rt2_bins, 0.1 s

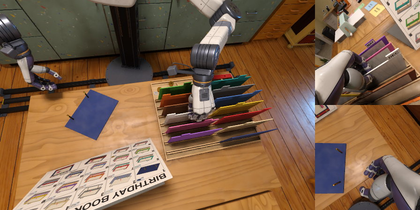R 529 -152 102, -16 59 -79, 67 -52 -53, 31, tips 15 24 124, 21 70 125, 4 70 125, -13 71 121, -27 73 109. L 599 418 135, 0 0 -100, -96 -30 0, 0, tips 17 -43 122, 22 -56 123, 5 -56 123, -12 -58 121, -27 -60 109. Base. Camera 815 269 656, -40 3 -92, -11 99 8

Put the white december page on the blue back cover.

0 128 128 128 128 128 128 173 128 128 128 128 128 128 128 128 128 128 128 128 128 128 128 128 128 145 128 128 128 255 128 128 128 128 128 128 128 128 128 128 128 128 128 128 128 128 128 128
